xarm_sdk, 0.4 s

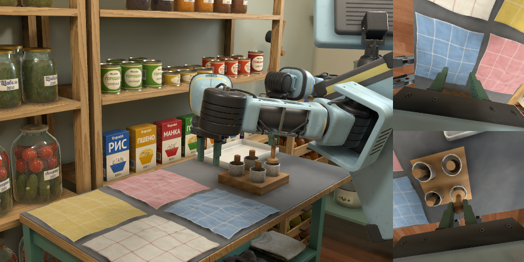R 424 -5 153, 0 1 -100, 2 -100 -1, 21. L 443 323 156, 1 0 -100, 100 1 1, 49. Base. Camera -388 1320 575, 64 -73 -25, -74 -67 3
right.set_servo_cartesian([424.2, -4.9, 152.6, -179.2, 0.3, 1.3])
right.set_gripper_position(161)
left.set_servo_cartesian([443.0, 323.4, 155.7, 179.6, 0.0, 90.7])
left.set_gripper_position(377)
base.move(0.0, 0.0, 0.0)

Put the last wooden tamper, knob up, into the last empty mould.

right.set_servo_cartesian([424.1, -4.9, 149.0, -179.2, 0.3, 1.3])
right.set_gripper_position(146)
left.set_servo_cartesian([443.0, 323.5, 155.6, 179.6, 0.0, 90.8])
base.move(0.2, 0.0, 0.0)
